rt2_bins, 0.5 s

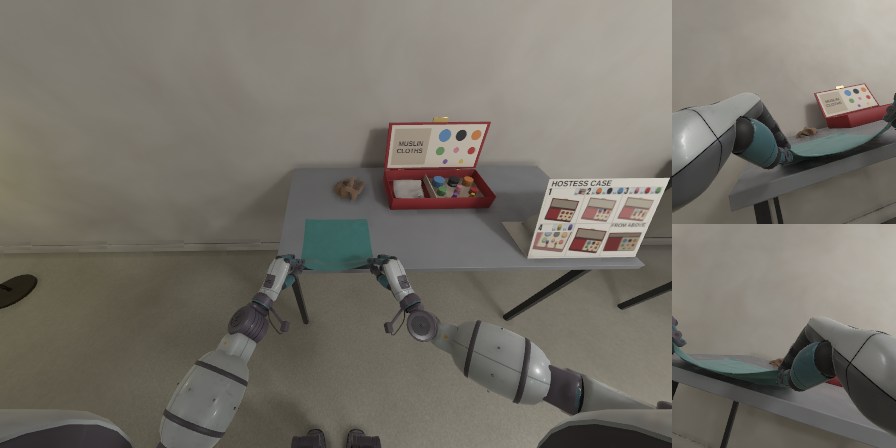R 555 -128 47, 70 47 -55, 62 0 79, 0, tips 21 50 154, 25 67 156, 9 56 79. L 556 126 48, 69 -45 -56, -64 -1 -77, 0, tips 20 -46 155, 25 -63 155, 9 -55 79. Base. Head 0 48. Camera 127 0 732, 67 0 -74, 0 -100 0

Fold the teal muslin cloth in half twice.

0 149 128 152 124 166 123 255 128 128 128 128 128 128 128 128 128 150 128 153 132 165 134 255 128 128 128 128 128 128 128 128 128 128 128 128 128 128
